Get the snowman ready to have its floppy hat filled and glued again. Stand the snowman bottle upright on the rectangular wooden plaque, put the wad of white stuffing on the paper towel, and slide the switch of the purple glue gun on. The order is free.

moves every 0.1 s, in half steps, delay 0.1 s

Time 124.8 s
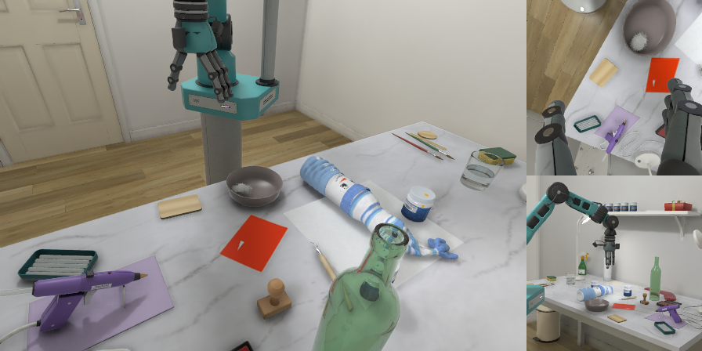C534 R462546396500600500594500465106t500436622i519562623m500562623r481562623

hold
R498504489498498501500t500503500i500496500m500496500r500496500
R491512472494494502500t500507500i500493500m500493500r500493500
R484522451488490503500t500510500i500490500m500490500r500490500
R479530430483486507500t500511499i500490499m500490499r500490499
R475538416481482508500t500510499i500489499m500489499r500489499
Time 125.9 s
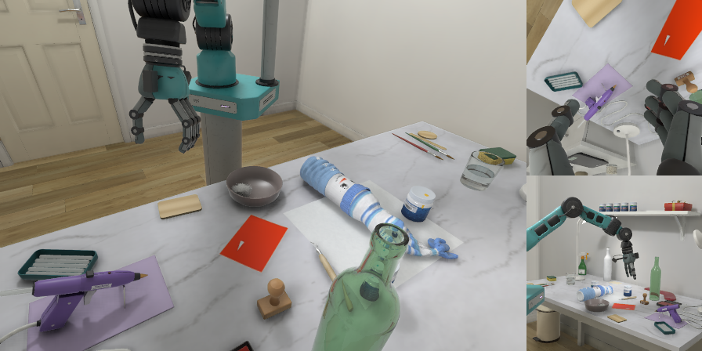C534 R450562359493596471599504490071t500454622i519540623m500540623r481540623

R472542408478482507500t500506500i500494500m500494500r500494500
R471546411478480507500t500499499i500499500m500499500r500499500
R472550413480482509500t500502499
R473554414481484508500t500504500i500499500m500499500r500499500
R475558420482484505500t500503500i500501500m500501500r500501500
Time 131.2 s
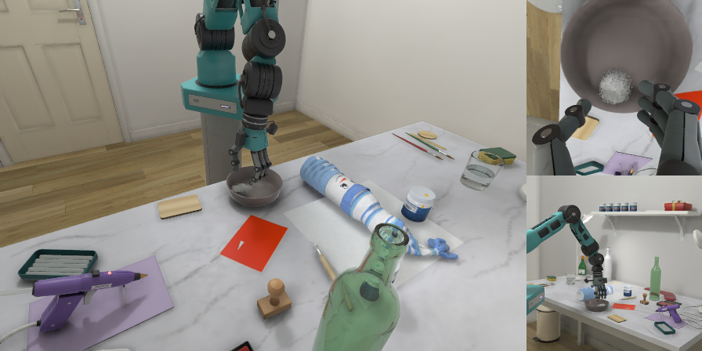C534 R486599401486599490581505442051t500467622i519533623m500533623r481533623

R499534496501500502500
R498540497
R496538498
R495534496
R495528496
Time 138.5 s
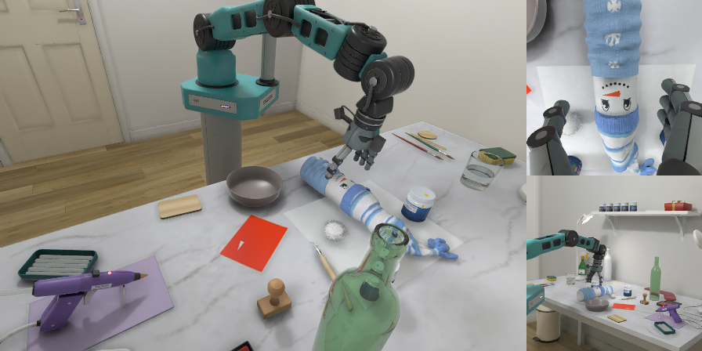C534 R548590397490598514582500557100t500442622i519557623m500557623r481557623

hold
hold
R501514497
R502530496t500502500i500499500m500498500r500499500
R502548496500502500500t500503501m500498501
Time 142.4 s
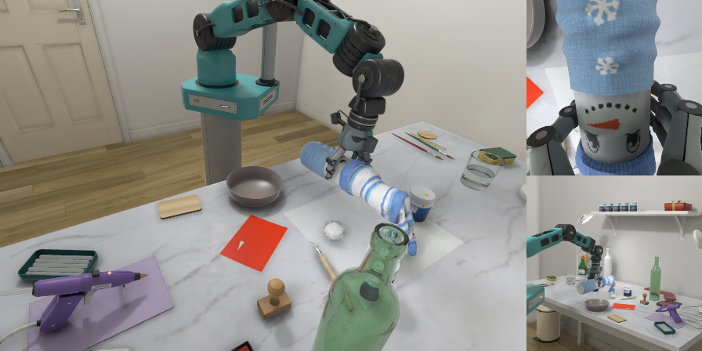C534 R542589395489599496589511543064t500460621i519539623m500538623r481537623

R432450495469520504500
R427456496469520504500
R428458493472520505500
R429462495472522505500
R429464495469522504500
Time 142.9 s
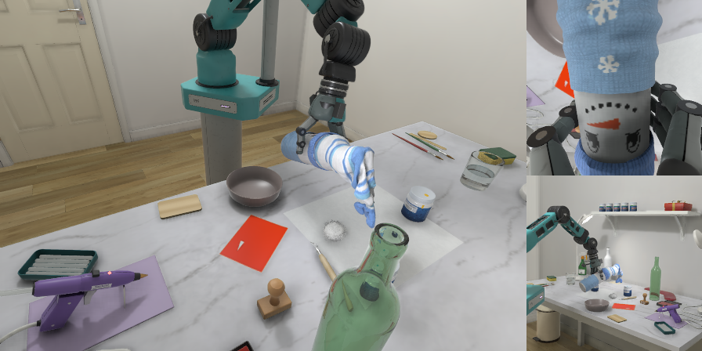C534 R523576393482594471595524520064t500460621i519539623m500538623r481537623

R429466495469520504500
R429468495471520503500
R431474494471520503500
R431478494469522504500
R428482493470522506500
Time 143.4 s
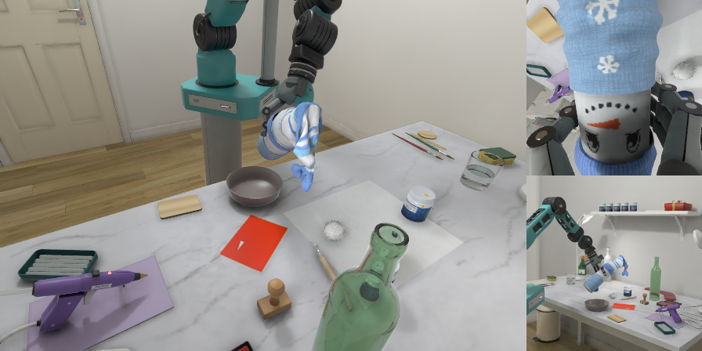C534 R503568392472581449595529493064t500460621i519539623m500538623r481537623

R431484494472520505500
R431490494471520503500
R428494493469522504500
R428498493469522504500
R431500494469520504500
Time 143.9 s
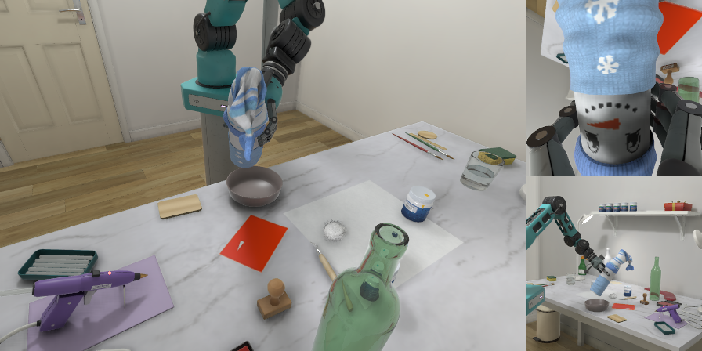C534 R482565389457562435590526466064t500460621i519539623m500538623r481537623

R431506494472520505500
R431508494471520503500
R431510494469522504500
R431514494469522504500
R432524493469520504500
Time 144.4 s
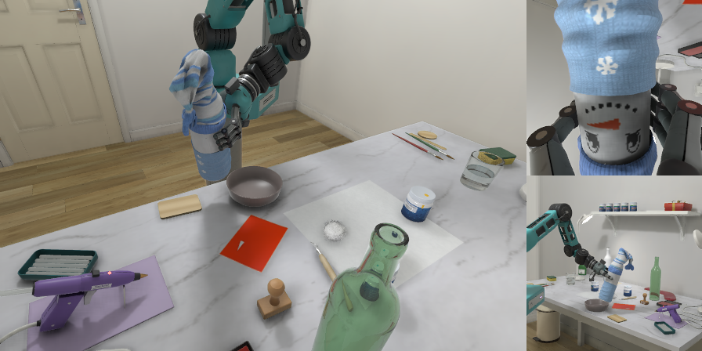C534 R463566387442540430580516442064t500460621i519539623m500538623r481537623

R435534493472520505500
R448544494473518503500
R458548495478516503500
R472546497485512503500
R483536500491506501500
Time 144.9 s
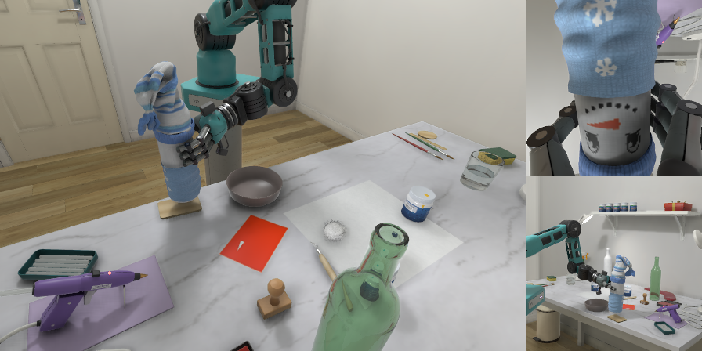C534 R447577386429521433569502428064t500460621i519539623m500538623r481537623

R493520500496502501500
hold
hold
hold
hold
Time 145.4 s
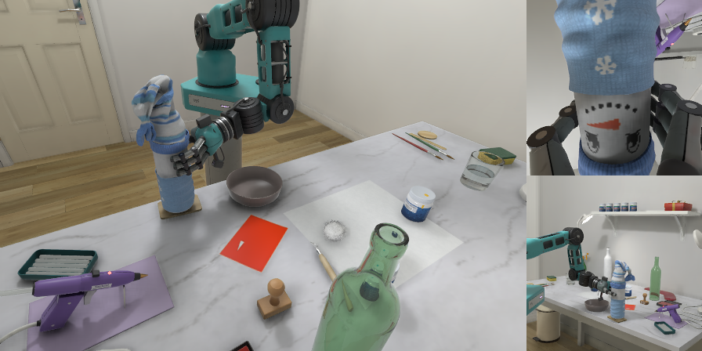C534 R446581385428519433568500426064t500460621i519539623m500538623r481537623

hold
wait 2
R500500500
R500504500
R500508500
R500510500
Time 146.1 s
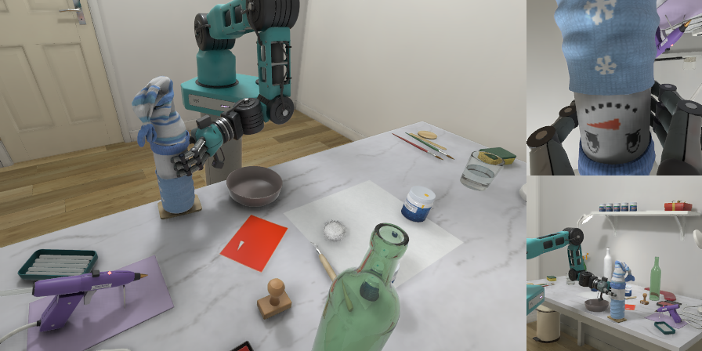C534 R446582385428519433568500427064t500460621i519539623m500538623r481537623

R500510500
R500498500
hold
hold
hold
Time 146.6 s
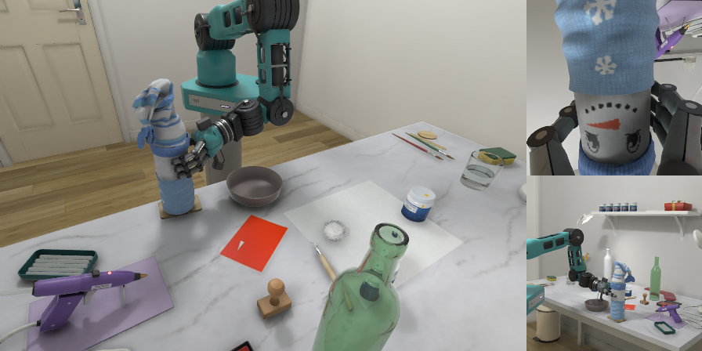C534 R446583385428519433568500427064t500459621i519539623m500539623r481538623

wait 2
Rt500530494i500481498m500482498r500482498
R501500502t500515499i500491500m500491500r500491500
Rt500499500i500500501m500500501r500500501
R500500500i500501500m500501500r500501500
hold
Rt500500501i500501499m500501499r500500499
Rt500499500i500501500m500501500r500501500
Rt500495500i500505500m500505500r500505500
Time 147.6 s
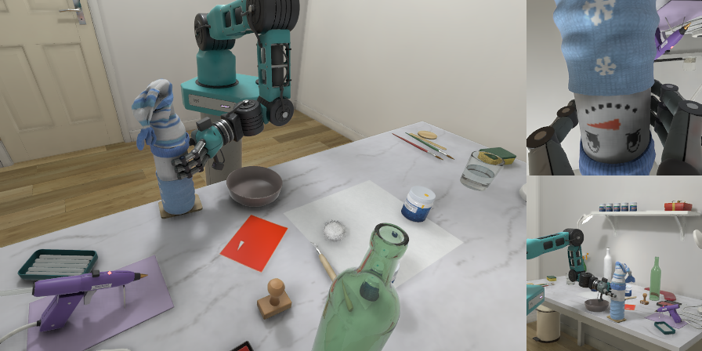C534 R446583385428519433568500427069t500457622i519541623m500541623r481540623

Rt500492500i500508500m500508500r500510500
Rt500491500i500509500m500509500r500510500
Rt500494500i500505500m500506500r500507500
Rr500503500
hold
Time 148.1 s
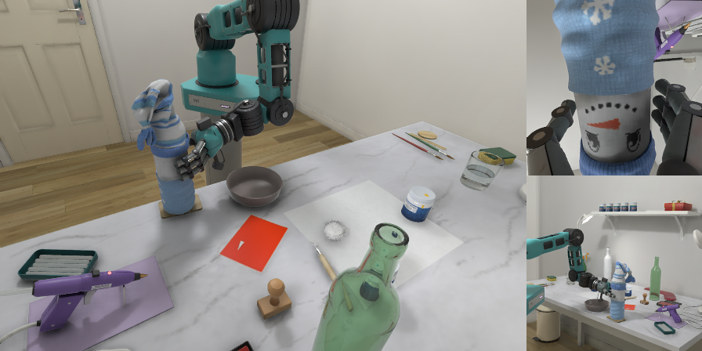C534 R446583385428519433568500427086t500449622i519550623m500550623r481550623

hold
Rt500501500m500499500r500499500
R507500507t500497500i500503500m500503500r500503500
R520498518t500494500i500507500m500506500r500506500
R533492531t500492500i500508500m500508500r500507500
R546486544r500505500
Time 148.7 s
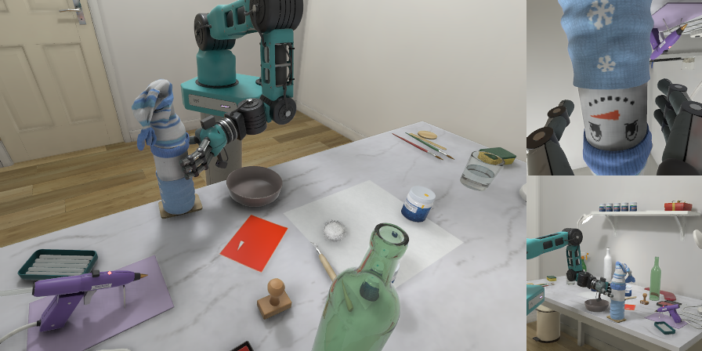C534 R450582389428519433568500427096t500444622i519556623m500555623r481555623

R555480550i500502500
R555474550
R544474540
R529480529
R516488516
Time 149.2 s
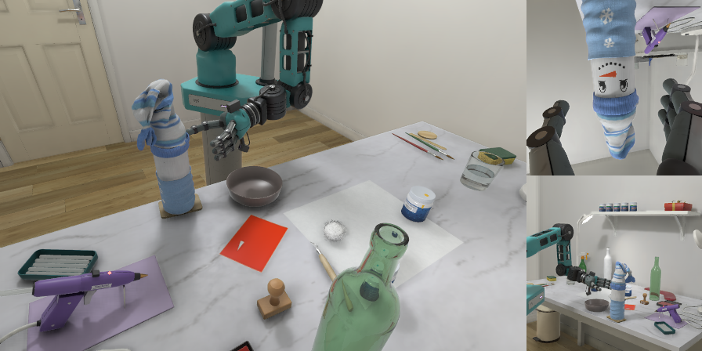C534 R463576401428519433568500427102t500441622i519558623m500558623r481558623

hold
hold
hold
hold
hold
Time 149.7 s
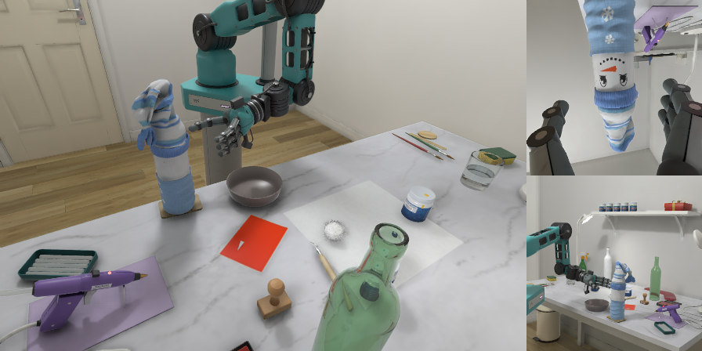C534 R464575402428519433568500427102t500441622i519558623m500558623r481558623

hold
hold
hold
hold
hold
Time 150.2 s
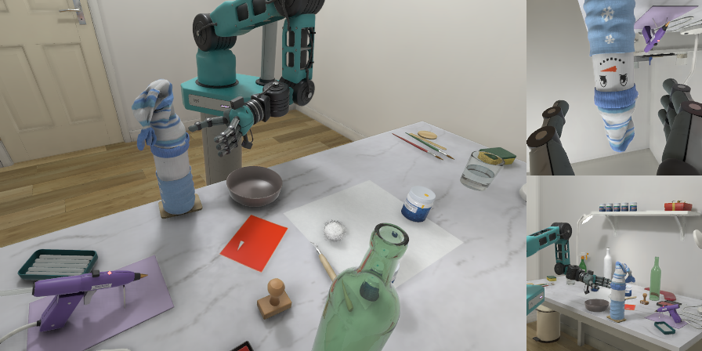C534 R463575402428519433568500427102t500441622i519558623m500558623r481558623

done
